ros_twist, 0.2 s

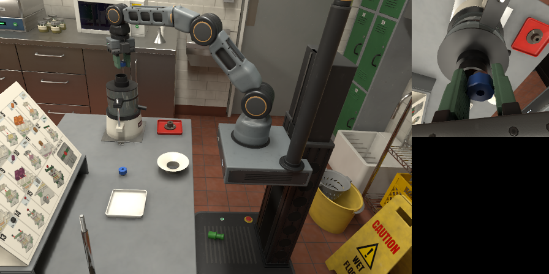R 586 -191 1121, -1 1 -100, -83 -56 0, 29. Base. Camera 356 991 1555, -10 -84 -54, -99 6 9

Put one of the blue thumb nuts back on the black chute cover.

twist: {linear: {x: 0.000, y: -0.205, z: -0.069}, angular: {x: 0.02, y: 0.01, z: 0.75}}
gripper: {position: 0.000}
cmd_vel: {linear: {x: 0.000, y: 0.000}, angular: {z: 0.00}}
